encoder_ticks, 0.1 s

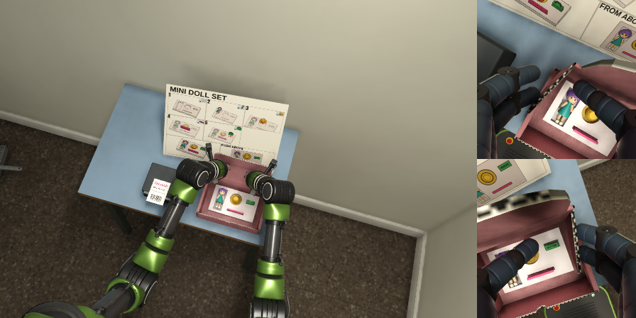R joints -10 25 84 28 -76 110, 692 -84 976, 31 -10 -94, -28 -96 2, 34, tips 0 -26 146, 12 25 147, -12 26 147. L joints -11 23 86 21 -70 117, 696 97 975, 34 18 -92, 42 -91 -2, 31, tips 0 25 145, 12 -23 147, -12 -23 146. Torso joints 696. Base. Camera 133 -53 2477, 38 4 -92, 26 -96 6
1934,2330,3007,2367,1180,3302,34,0,-26,146,12,25,147,-12,26,147,1920,2309,3031,2282,1249,3382,31,0,25,145,12,-23,147,-12,-23,146,696,0,0,2048

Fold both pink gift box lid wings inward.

1944,2343,2992,2405,1143,3259,25,0,-20,146,12,20,147,-12,24,147,1919,2308,3032,2281,1249,3384,30,0,25,146,12,-23,147,-12,-21,146,696,0,0,2048
